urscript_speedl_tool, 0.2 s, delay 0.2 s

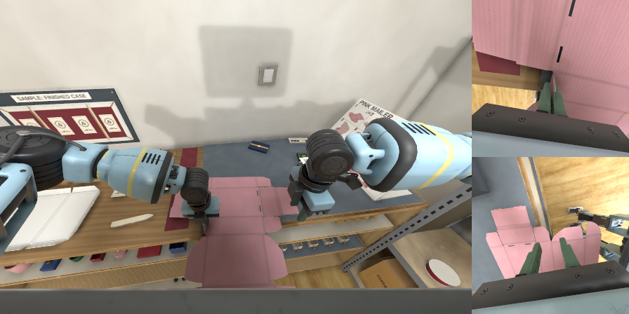R 174 400 232, 0 100 1, 13 1 -99, 36. L -108 540 268, 0 100 1, 100 0 3, 2. Base. Head 0 41. Camera 584, 0 66 75, 100 0 0

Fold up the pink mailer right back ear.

speedl(in_tool([0.000, 0.000, 0.000, 0.00, 0.00, 0.00]), a=5) # right
rq_move(171) # right
speedl(in_tool([-0.002, -0.002, 0.003, 0.00, 0.00, 0.00]), a=5) # left
rq_move(203) # left
set_base([0.000, 0.000, 0.00])
set_head([0.00, 0.00])
